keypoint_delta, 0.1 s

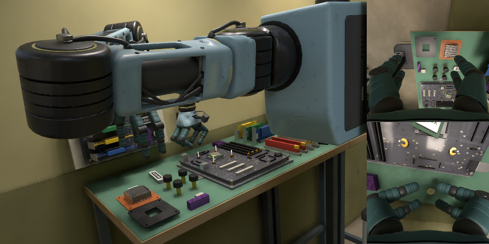R -7 316 987, 0 100 1, -72 1 -70, 26, tips 19 -21 109, 19 21 109, -19 21 109, -19 -21 109. L -113 178 619, 0 100 0, -57 0 82, 100, tips 19 58 131, 19 -58 131, -19 -58 131, -19 58 131. Base. Camera 350, -2 22 98, 99 11 0

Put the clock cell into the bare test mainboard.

R497501496500500499500499499t500500499i500499500m500500500r500500499 L500500500497500504502500497t500500500i500500500m500500500r500500500 B500500500
